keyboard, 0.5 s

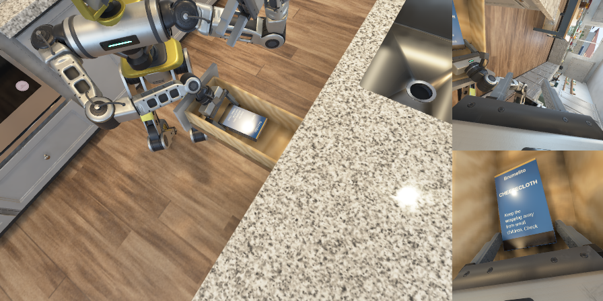R -58 755 449, 56 81 -16, -47 15 -87, 110. L -33 385 454, -52 50 -70, -28 -87 -41, 59. Camera 1503, -8 93 37, 100 9 0

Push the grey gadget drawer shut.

R> a5 r28 w4
